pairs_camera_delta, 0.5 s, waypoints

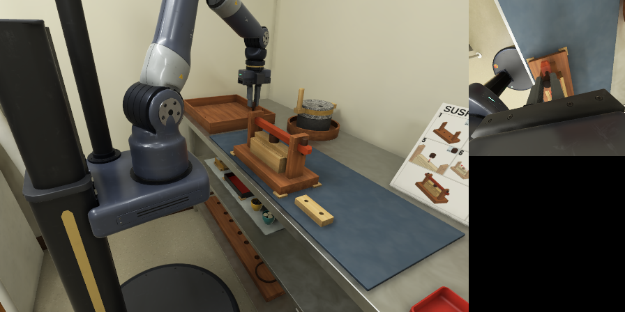R 70 -199 970, -2 90 44, 90 -18 41, 16. Base. Camera 471, 2 -89 -46

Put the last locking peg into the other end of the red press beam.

position x=-1 y=+25 z=+13 grip=-16 | base forward=+0 left=+0 turn_left=+0.0
